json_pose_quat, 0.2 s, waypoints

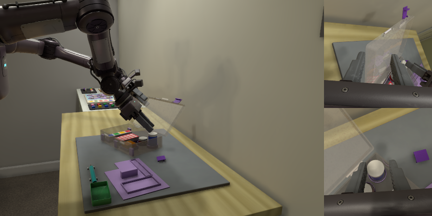R 586 -132 94, 61 -33 -72, -47 -88 1, 37. L 656 80 147, 42 -77 -48, -45 -64 62, 42. Base. Camera 218 -971 375, 43 87 -22, 90 -44 1
{"right": {"position": [0.586, -0.132, 0.094], "rotation": [0.094, 0.901, -0.223, 0.361], "gripper": 0.037}, "left": {"position": [0.656, 0.080, 0.147], "rotation": [0.409, 0.852, -0.120, 0.305], "gripper": 0.042}, "base": [0.000, 0.000, 0.000]}

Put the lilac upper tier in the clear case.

{"right": {"position": [0.565, -0.158, 0.116], "rotation": [0.090, 0.924, -0.192, 0.320], "gripper": 0.032}, "left": {"position": [0.656, 0.080, 0.148]}}
